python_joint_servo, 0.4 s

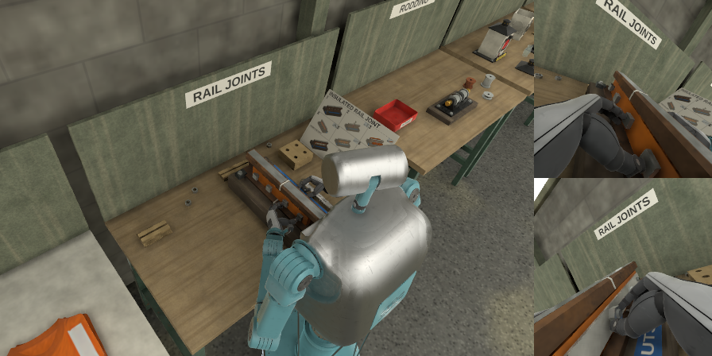R joints -11 18 9 116 92 -49 -3, 402 -163 114, 12 94 -33, 98 -5 21, 10, tips 13 29 125, 15 65 126, 6 44 74. L joints 0 19 -41 124 14 -32 73, 360 -59 113, 4 -94 -34, -100 -5 0, 71, tips 15 -4 125, 24 -90 125, 6 -90 125. Torso joints 309. Base. Camera -238 678 1329, 48 -48 -74, -64 -77 8
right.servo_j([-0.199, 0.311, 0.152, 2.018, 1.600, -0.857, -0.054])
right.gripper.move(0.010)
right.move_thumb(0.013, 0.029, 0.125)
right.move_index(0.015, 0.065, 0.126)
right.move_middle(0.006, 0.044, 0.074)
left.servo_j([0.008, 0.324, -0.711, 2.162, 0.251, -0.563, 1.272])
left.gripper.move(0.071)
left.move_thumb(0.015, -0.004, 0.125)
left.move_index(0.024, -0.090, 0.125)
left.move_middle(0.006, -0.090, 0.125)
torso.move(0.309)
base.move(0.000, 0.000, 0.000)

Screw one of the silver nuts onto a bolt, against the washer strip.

right.servo_j([-0.152, 0.411, 0.107, 2.086, 1.374, -0.928, 0.438])
right.gripper.move(0.000)
right.move_thumb(0.019, 0.062, 0.111)
right.move_index(0.021, 0.034, 0.112)
right.move_middle(0.007, 0.044, 0.069)
left.servo_j([0.002, 0.314, -0.710, 2.161, 0.240, -0.565, 1.273])
left.move_thumb(0.018, -0.004, 0.125)
left.move_index(0.023, -0.090, 0.126)
left.move_middle(0.007, -0.090, 0.125)
